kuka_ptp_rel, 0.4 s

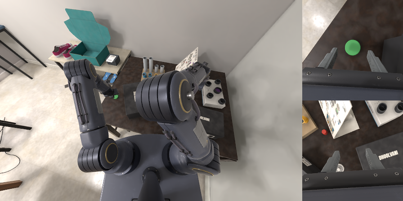R joints -71 54 -95 118 45 39 -10, 449 -253 337, 36 -23 -90, -53 -85 0, 62. L joints 5 59 -23 92 18 1 -18, 571 348 69, 41 11 -91, 27 -96 0, 71. Torso joints 588. Base. Head 0 59. Camera 41 1 847, 52 0 -86, 0 -100 0

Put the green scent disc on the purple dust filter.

R: PTP_REL {A1 0.05, A2 0.02, A3 0.04, A4 -0.04, A5 0.01, A6 0.01, A7 0.01}
L: PTP_REL {A1 1.20, A2 3.34, A3 0.49, A4 -3.76, A5 0.06, A6 0.30, A7 0.24}
